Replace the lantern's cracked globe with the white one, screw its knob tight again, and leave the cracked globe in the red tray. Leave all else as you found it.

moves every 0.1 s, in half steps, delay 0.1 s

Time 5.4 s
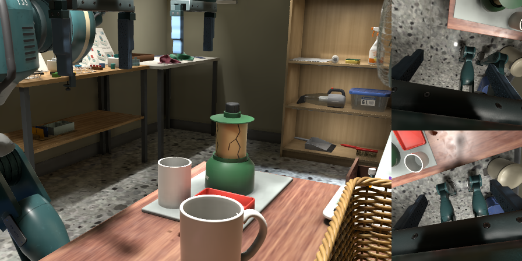C514 R466516406500600500448500415110e410474357 L499513485501600500448500414110e468456554

hold
B500500505
B502501518
B503502535
B505502551
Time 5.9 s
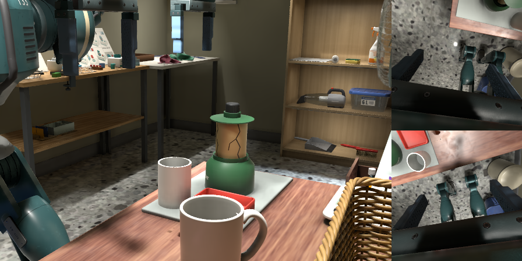C514 R468516408500600500451500413110e412474358 L499513489501600500451500413110e467456556

B505502562
B506503568
B506503568
B506503562
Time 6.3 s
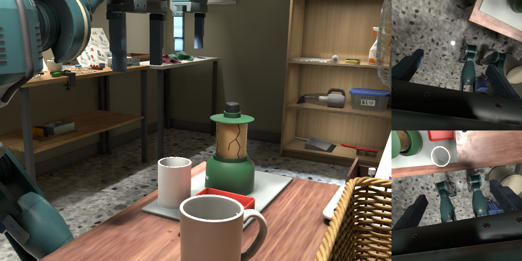C514 R480516425500600500467500406110e433474364 L496513510501600500468500405110e453456569

B504502551
B503502536
B502501519
hold
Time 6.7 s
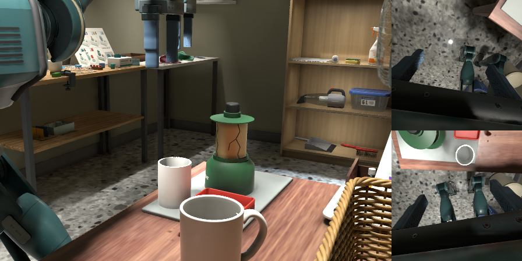C514 R487516438500600499480499402110e450474373 L491513525501600500481500402110e439456578

hold
hold
hold
hold
hold
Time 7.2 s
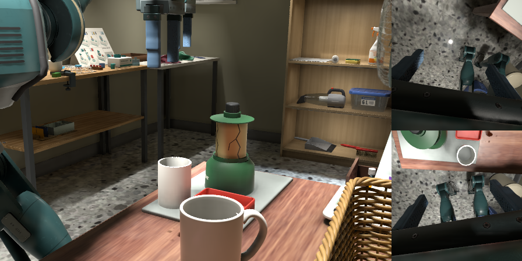C514 R487516438500600500481500402110e451474374 L491513525501600500481500402110e438456579

L500500502
L501500506498498500500
L501498513498496498500
L503498517497496495500e483506513
L502498521495496495500e479506514
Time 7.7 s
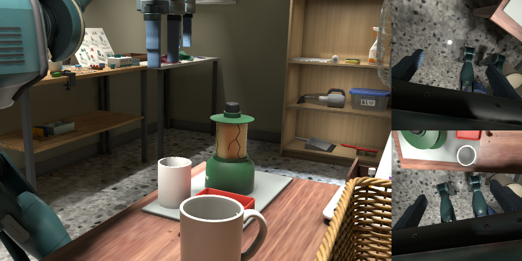C514 R487516438500600500481500402110e451474374 L492513527502600499483500402110e438457580

L502500527495494495500e475512519
L504502531493492494500e473518523
L503502533491492494500e470522524
L503504533491494494500e470526526
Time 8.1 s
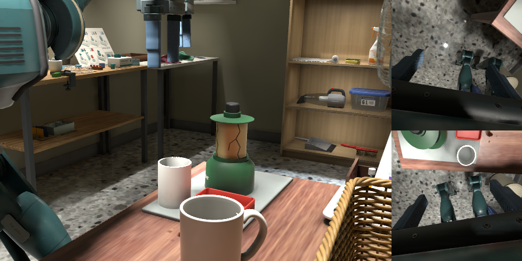C514 R487516438500600500481500402110e451474374 L492513532505600495486496401110e432459584

L501508533490494492500e469532528
L502512531488494491500e469538530
L502514527486496491500e471544529
L504518521485498493500e476548526
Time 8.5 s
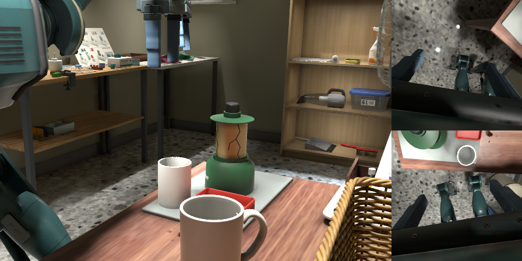C514 R487516438500600500481500402110e451473374 L493515540512598486491487401110e426466590

L503520515485498493500e480554524
L505524505483500492500
L507526495483504492500
L509528486483508492500e503562517
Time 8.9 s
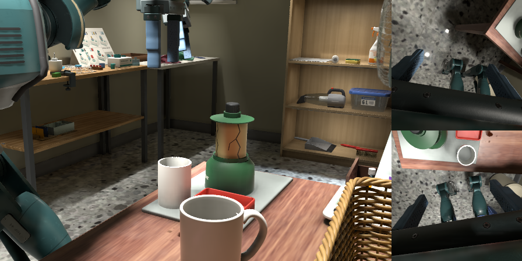C514 R487516438500600500481500402110e451474374 L494519542518595474490476403110e421478596

L509526475484512490500e509568514
L512524464484514490500e521568509
L514522454486516491500e530558502
L514520444488520489500e535550499
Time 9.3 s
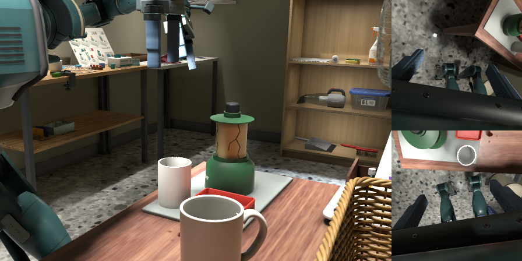C514 R487516438500600500481500402110e451474374 L496525536521590462480466408110e423491598

L514514435490524488500
L511508429492526488500e547542490
Re498494498 L510504426492526488500e550530484
Re498496502 L508502424495526487500e551518482
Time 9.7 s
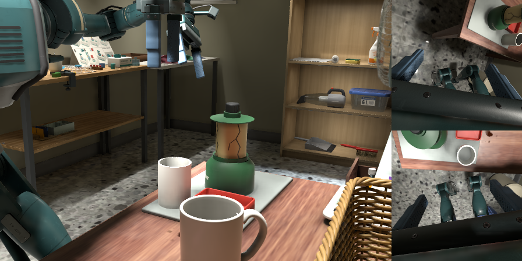C514 R487516438500600500481500402110e451473374 L499527523521585452462462416110e432501597

L506498424499528484500e555512481
L502494425501528484500e556504477
L499492428503528484500e554492477
L496492434506526483500e551486474
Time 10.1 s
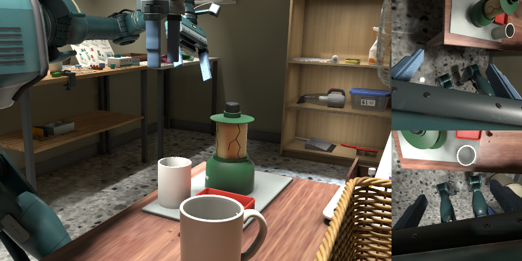C514 R487516438500600500481500402110e451473374 L500527507520583448442467426110e444504593

Re500500500 L495494440508526483500e547480473
L493494445510524484500e540478474
L494494452510522484500e536474475
L492494459509520486500e530468476
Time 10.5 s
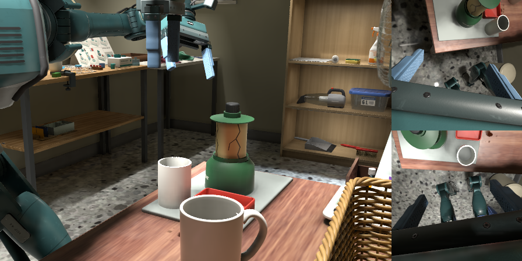C514 R487516438500600500481500402110e451473374 L499525494520584449426479436110e454500587

L493496466511518486500e528468475
L494496472511516488500e523470478
L497496477509514488500e519472479
L498496481508510490500e513474486
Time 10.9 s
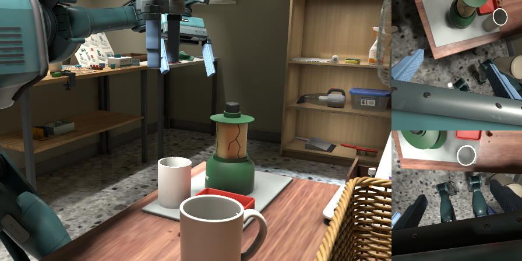C514 R487516438500600500481500402110e451473374 L497525487522586453417491445110e460494582

L497498485508508491500e511478488
L498500489506506493500e509486488
L499500494505506495500e506490493
L498500498
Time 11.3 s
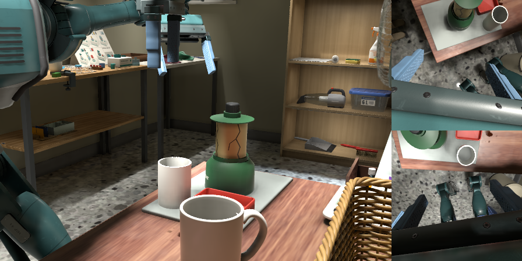C514 R487516438500600500481500402110e451473374 L497524484525586456414499450110e462489580

hold
hold
R504500501500514500500
R508502502500532500494
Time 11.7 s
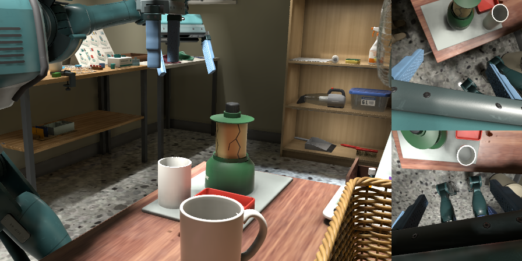C514 R487516438500600500480500402110e451473374 L497524484525587457413500451110e462489579

R514502503500558500500
R517504506500580500491
R521504507500598500500
R525506505500608500495
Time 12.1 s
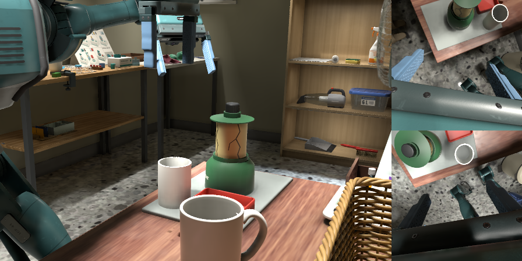C514 R490517439500600500438500422098e451472376 L497524484525587457413500451110e462489579

R525504505500612500500
R525504505500612500494
R525504507500612498500e500480520
R525504507500612498495e500480520
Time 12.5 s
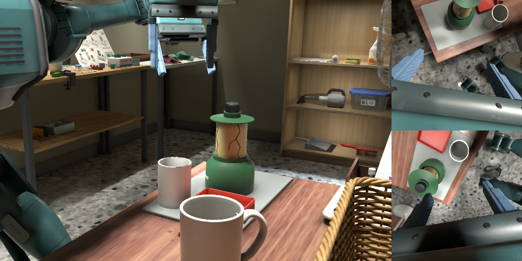C514 R496518440500600500400500491087e452469379 L497524484525587457413500450110e462489579

R525504507500612500500e501482523
R525506505500612500494e501486523
R527506508500614500500e501486525
R525504507500612500494e501486525
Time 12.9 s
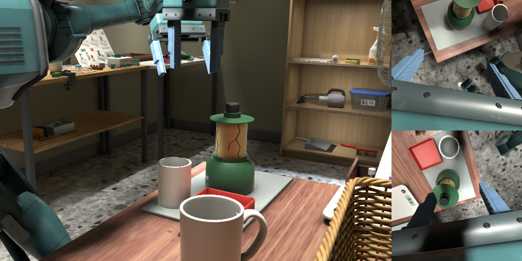C514 R500519442500600500419500558076e452465384 L497524484525587457413500450110e462488579

R525504507500612500500
R525504505500612500495
R525506505500614500500
R525506505500614498494
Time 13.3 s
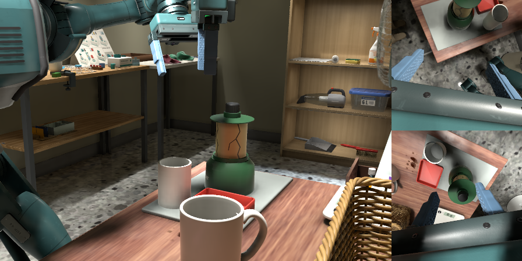C514 R506520443499600500497500600065e453463390 L497524484525587457413500450110e462488579

R525504507500612500500
R525504507500612500494e501488535
R525504507500612500500
R525504505500612500495
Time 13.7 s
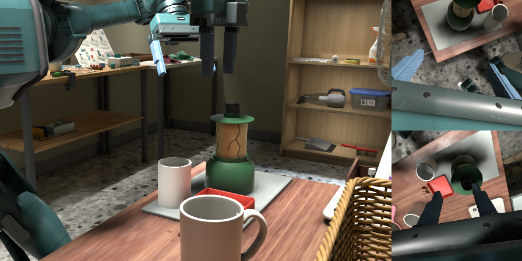C514 R512521444500600500571500571053e454461396 L497524484525587457413500450110e462488579

R525506505500612500500
R525508505500606500497
R521510507500590500500
R515514505500570500500
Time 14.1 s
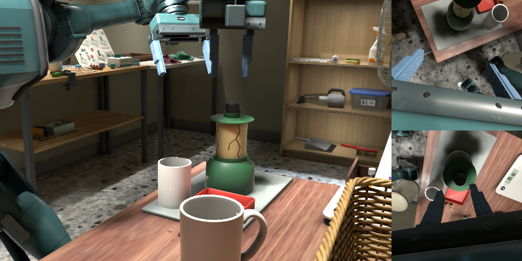C514 R517522446500600500600500501045e455461403 L497524484525587457413500450110e462488579

R508516502500544500500
R504514499500522500500
R502508500
hold
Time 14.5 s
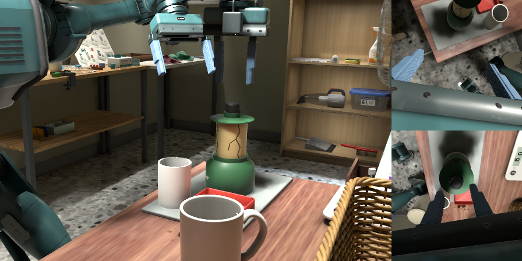C514 R519525446500600500596500473045e455462406 L497524484525587457413500451110e462488579

hold
hold
R498506500500510500497
R498514500500522500495
R498524498500536500500
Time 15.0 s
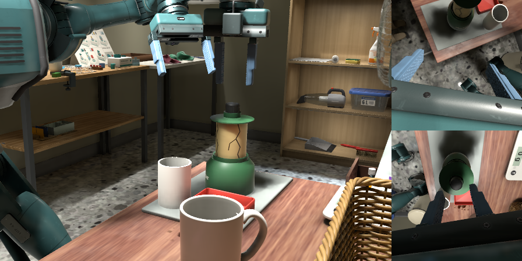C514 R518526446500600500596500471041e456462406 L497524484525587457413500451110e462488579

R498530500500546500500
R498534500500546500500
R498534500500536500500
R500528498500522500500
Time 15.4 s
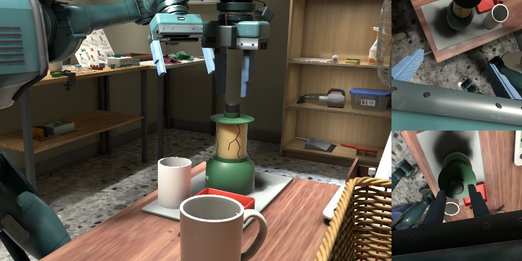C514 R518531446500600500583500444040e456463406 L497524484525587457413500450110e462488579

R500522500500508500497
R500514500500502500497
R500508500500500500478
R500504500
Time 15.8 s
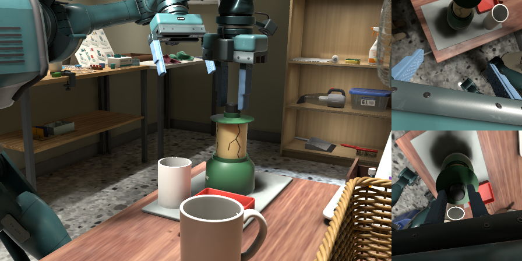C514 R518536446500600500577500436037e457464407 L497524484525587457413500450110e462488579

R500502500
hold
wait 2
R500502500500494500500
R500504500500486502500
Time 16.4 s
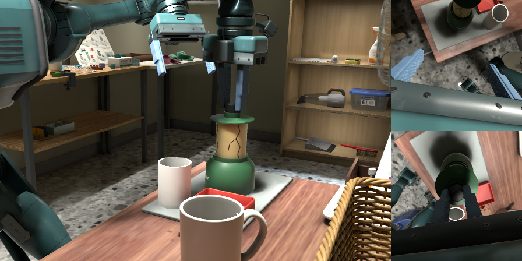C514 R518537446500600500577500436024e457464406 L497524484525587457413500450110e462488579

R500504500500474502500
R500504500500458500500
R500504500500426500500
R500502500500398500500e504512489
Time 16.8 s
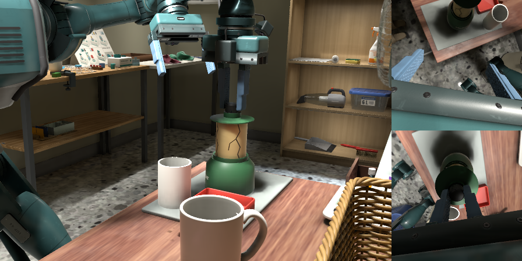C514 R518537446500600500585500447024e457465406 L497524484525587457413500450110e462488579

R500502500500382500500
R500502500500380500500
R500502500500380500500
R500502500500380500500
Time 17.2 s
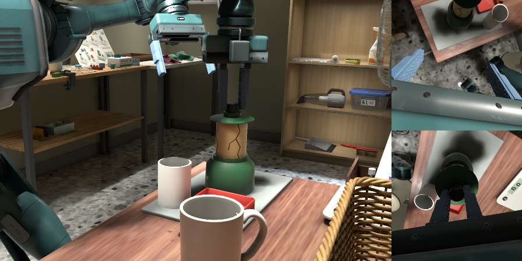C514 R518537446500600500596500526024e458468403 L497524484525587457413500450110e462489579

R500502500500380500500
R500502500500380500500
R500502500502380500500
R500502500502380500500e504514491
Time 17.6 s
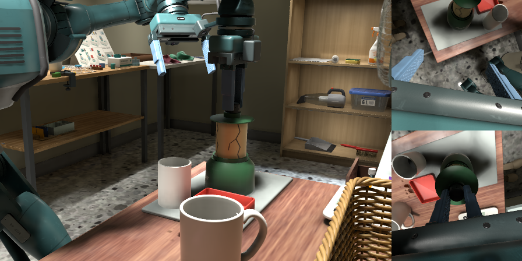C514 R518537446500600499543500590024e460472400 L497524484525587457413500450110e462489579

R500502500500380500500
R500502500500380500500
R500502500502380500500
R500502500502380500500
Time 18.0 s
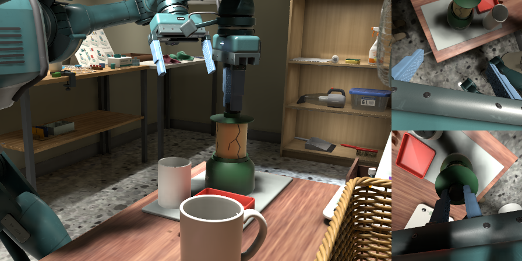C514 R518537446500600500459500591024e461475398 L497524484525587457413500451110e462489579

R500502500500380500500
R500502500502380500500
R500502500502382500500e503510495
R500502500500382500500
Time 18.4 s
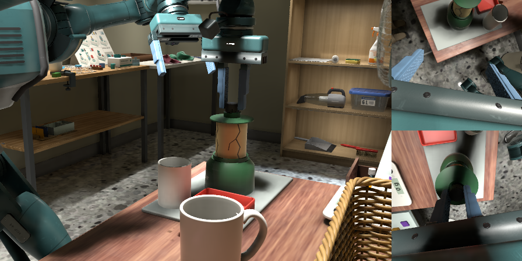C514 R518537446500600500404500528024e462479397 L497524484525587457413500451110e462489579

R500502500500380500500
R500500500500380500500
R500500500500380500500
R500500500502380500500
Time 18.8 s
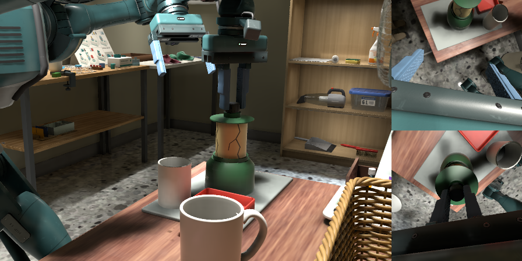C514 R518537446500600500411500455024e462481396 L497524484525587457413500450110e462488579

R500500500502382500500
R500500500500382498500
R500500500500380498500e500502498
R500500500502388500500
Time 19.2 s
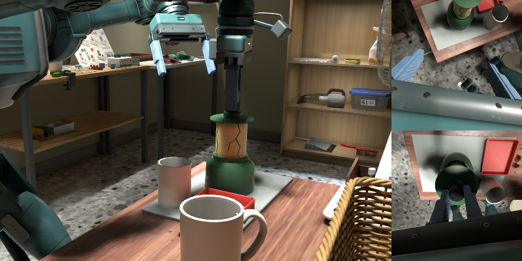C514 R518537446500600499486499401024e463483396 L497524484525587457413500450110e462488579

R500500500502428500500
hold
hold
R500500498500500500500
